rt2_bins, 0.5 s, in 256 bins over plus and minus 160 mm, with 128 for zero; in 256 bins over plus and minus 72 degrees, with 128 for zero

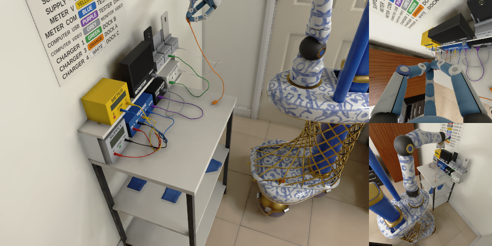R 590 140 1276, 72 50 -49, -39 -29 -87, 3, tips 0 -8 145, 10 3 146, -10 4 146. Base. Camera 467 1266 1749, 11 -73 -67, -99 -11 -4

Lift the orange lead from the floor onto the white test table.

0 167 174 71 120 139 167 255 128 128 128 128 128 128 128 128 128 128 128 128
